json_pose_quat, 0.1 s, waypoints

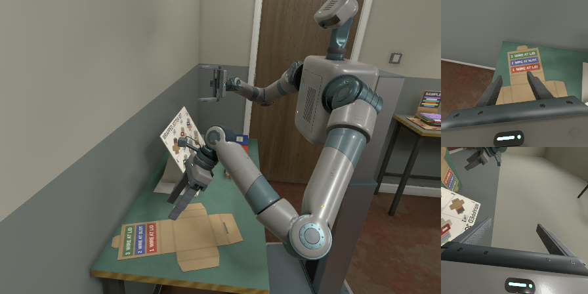R 533 -200 421, 62 77 14, -1 -17 99, 128. L 616 323 155, 52 9 -85, 17 -98 0, 70. Base. Camera 540 1001 670, -8 -91 -42, -100 6 5
{"right": {"position": [0.533, -0.200, 0.421], "rotation": [0.216, 0.247, 0.607, 0.724], "gripper": 0.128}, "left": {"position": [0.616, 0.323, 0.155], "rotation": [0.024, -0.957, -0.084, -0.275], "gripper": 0.070}, "base": [0.000, 0.000, 0.000]}

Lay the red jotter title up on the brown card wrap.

{"right": {"position": [0.541, -0.213, 0.374], "rotation": [0.169, 0.339, 0.633, 0.676]}, "left": {"rotation": [0.024, -0.957, -0.081, -0.277]}, "base": [-0.001, -0.001, 0.000]}
